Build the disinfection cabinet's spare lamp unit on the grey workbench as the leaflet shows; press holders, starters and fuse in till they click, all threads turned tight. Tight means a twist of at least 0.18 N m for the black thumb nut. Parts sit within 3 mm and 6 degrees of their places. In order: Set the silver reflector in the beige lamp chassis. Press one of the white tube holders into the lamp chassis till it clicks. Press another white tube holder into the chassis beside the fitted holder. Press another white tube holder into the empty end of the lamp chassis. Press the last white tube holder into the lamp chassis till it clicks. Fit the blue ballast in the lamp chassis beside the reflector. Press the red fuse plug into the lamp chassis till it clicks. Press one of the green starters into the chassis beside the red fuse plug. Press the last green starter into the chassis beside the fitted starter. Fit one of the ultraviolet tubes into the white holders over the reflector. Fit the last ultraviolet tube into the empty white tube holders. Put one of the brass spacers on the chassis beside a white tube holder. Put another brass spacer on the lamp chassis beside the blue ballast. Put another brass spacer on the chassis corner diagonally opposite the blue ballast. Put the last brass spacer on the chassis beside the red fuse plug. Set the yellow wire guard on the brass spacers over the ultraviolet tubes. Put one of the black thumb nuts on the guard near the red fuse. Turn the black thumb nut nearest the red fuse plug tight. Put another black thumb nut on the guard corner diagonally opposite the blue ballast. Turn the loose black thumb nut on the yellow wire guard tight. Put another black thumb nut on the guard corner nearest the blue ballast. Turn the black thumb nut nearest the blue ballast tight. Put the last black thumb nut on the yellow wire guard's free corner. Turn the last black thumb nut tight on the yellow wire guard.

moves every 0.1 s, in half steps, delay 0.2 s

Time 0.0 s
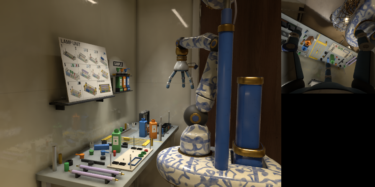C505 R565520578501600500465500406142t500418647i571541647m429541647e596471504

hold
B500498500
B500494500
B499489500
B499483500
B498477500
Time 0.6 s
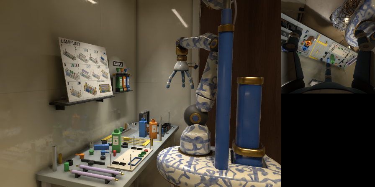C505 R565520580501600500465500406142t500418647i571541647m429541647e596471505

B498472500
B498467500
B498463500
B498459500
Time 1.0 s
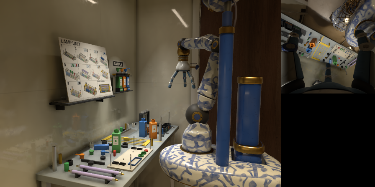C505 R570520589501600500465500406142t500418647i571541647m429541647e600471513

B497455500
B497452500
B497449500
B497447500
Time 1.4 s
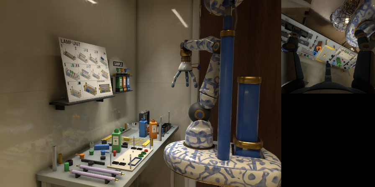C505 R577520605501600500465500406142t500418647i571541647m429541647e607471529

B496446500
B496445499
B496445499
B497446500
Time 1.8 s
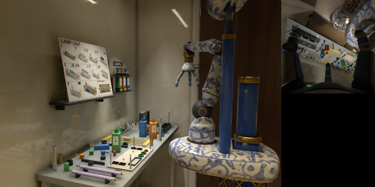C505 R586520626501600500465500406142t500418647i571541647m429541647e616471549

B497447500
B497449500
B497452500
B497455500
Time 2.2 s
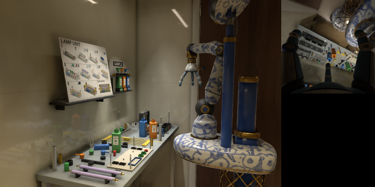C505 R595520647501600500465500406142t500418647i571541647m429541647e625471570

B497458500
B498462500
B498466500
B498472500
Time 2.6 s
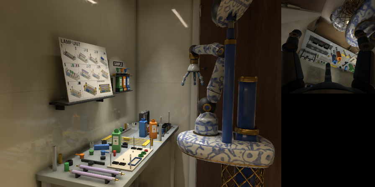C505 R603520664501600500465500406142t500418647i571541647m429541647e633471588

B498477500
B499482500
B500488500
B500494500
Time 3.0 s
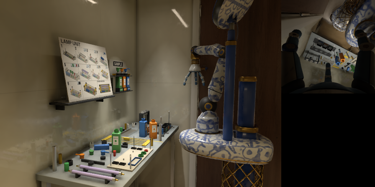C505 R608520674501600500465500406142t500418647i571541647m429541647e638471599

hold
hold
hold
R497502500
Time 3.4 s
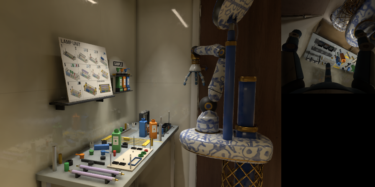C505 R609520676501600500465500406142t500418647i571541647m429541647e639471602

R482510496500498500500t500506500i495497500m505497500
R462520490499496501500t500512500i490494500m510494500
R442532485499494501500i490494500m510494500
R426540481500490503500t500509499i491495499m509495499
R411550477499486504500t500506500i491495500m509495500
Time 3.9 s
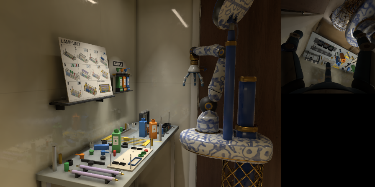C505 R605522675501600499466500406136t500424647i566538647m434538647e639471603

R399554474499486504500t500505500i490495500m510495500
R395558475499486504500t500506500i490494500m510494500
R392558475501484504500t500507500i490494500m510494500
R392558475500486503500t500508500i490494500m510494500
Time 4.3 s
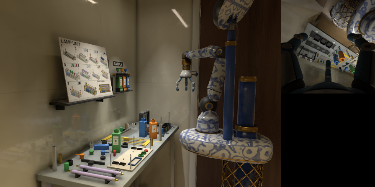C505 R587532671499600499475499403111t500434647i554531647m446531647e634470605

R390560475500486503500t500508500i490494500m510494500
R390560478500486503500t500508500i490494500m510494500
R392560478500488500500t500508500i490494500m510494500
R392560478501488499500t500509500i489494500m511494500
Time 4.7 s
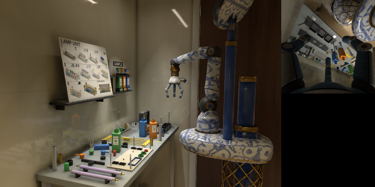C505 R564545666498600498485498401087t500443647i542524647m458524647e620467608

R391562480501488499500t500509500i489494500m511494500
R392564478500488500500t500512500i489494500m511494500
R394564480501490501500t500512500i489494500m511494500
R394566477503490503500t500512500i490494500m510494500
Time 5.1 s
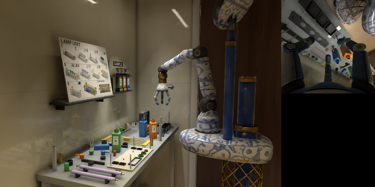C505 R542558661501600499494499400062t500454647i530518647m470518647e597468608

R398568475503488503500t500512500i495497500m505497500
R399570474501488504500t500512500i496498500m504498500
R399570474501490504500t500510500
R402572474503492506500t500509496i486492493m514492493
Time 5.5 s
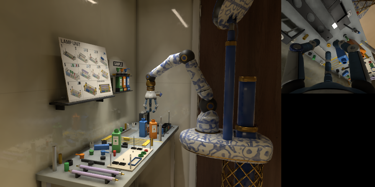C505 R520572656501600500502500400035t500468647i519511647m481511647e576475608

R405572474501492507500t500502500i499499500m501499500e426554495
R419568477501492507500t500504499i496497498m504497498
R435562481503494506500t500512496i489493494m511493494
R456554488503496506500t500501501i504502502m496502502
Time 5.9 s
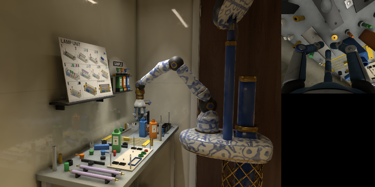C505 R500587651499600501509501400015t500480645i511507644m489507644e559486608

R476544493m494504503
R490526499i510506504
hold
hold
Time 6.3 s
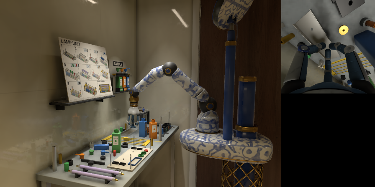C505 R490599648497600502512502401015t500483646i512507645m488507645e551494608

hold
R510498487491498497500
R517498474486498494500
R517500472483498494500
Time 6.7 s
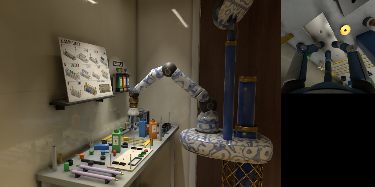C505 R489600648496600502512503401023t500480647i517510646m483510647e550495608

R514502474484498493500
R510502484490500496500
hold
hold
